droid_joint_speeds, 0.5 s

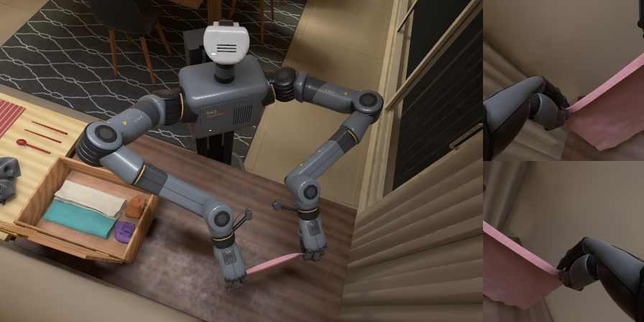R joints 119 69 -123 119 47 -47 98, 644 -135 1118, 25 0 -97, 97 -1 25, 0, tips 16 44 121, 24 58 125, 6 56 125, -13 51 121. L joints 93 66 -90 118 45 -63 88, 641 93 1115, 24 0 -97, -97 1 -24, 0, tips 18 -44 121, 25 -61 125, 6 -58 124, -13 -53 121. Torso joints 682. Base. Camera 721 -223 2074, -41 21 -89, 31 95 8

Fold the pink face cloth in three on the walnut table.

[-0.16, 0.08, -0.01, 0.15, -0.37, -0.03, 0.20, 1.00, 0.000, 0.000, 0.000, 0.000, 0.000, 0.000, 0.000, 0.000, 0.000, 0.000, 0.000, 0.000, -0.15, 0.06, -0.05, 0.17, -0.31, 0.02, 0.15, 1.00, 0.000, 0.000, 0.000, 0.000, 0.000, 0.000, 0.000, 0.000, 0.000, 0.000, 0.000, 0.000, 0.000, 0.000, 0.000, 0.000]
